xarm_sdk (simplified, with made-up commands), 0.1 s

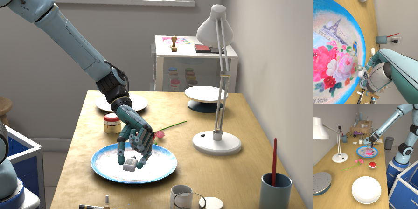R 595 271 62, 30 -62 -72, 84 53 -11, 19, tips 18 30 148, 18 81 149, 8 53 77, -11 49 68, -26 49 62. Camera 1479 -583 727, -63 68 -37, 73 69 3
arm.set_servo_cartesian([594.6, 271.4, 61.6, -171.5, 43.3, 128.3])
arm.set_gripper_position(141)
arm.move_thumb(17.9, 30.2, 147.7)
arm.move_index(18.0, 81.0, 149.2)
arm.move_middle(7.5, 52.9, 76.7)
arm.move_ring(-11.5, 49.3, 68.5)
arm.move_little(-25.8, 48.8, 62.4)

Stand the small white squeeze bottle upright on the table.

arm.set_servo_cartesian([582.3, 280.4, 84.3, -156.2, 31.6, 130.6])
arm.set_gripper_position(27)
arm.move_thumb(18.1, 36.2, 146.6)
arm.move_index(18.4, 75.3, 148.0)
arm.move_middle(7.5, 52.9, 76.6)
arm.move_ring(-11.6, 49.5, 68.1)
arm.move_little(-25.4, 48.8, 62.5)
